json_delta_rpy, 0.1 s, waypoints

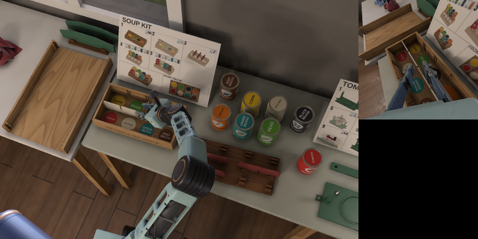R 581 151 109, 27 64 -72, 92 -39 0, 30. Camera -12 -242 1575, 37 15 -92, 26 -96 -6

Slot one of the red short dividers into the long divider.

{"arm": {"position": {"x": -13.2, "y": -35.4, "z": 11.7}, "rotation": {"roll": -0.5, "pitch": -0.1, "yaw": -27.1}}}
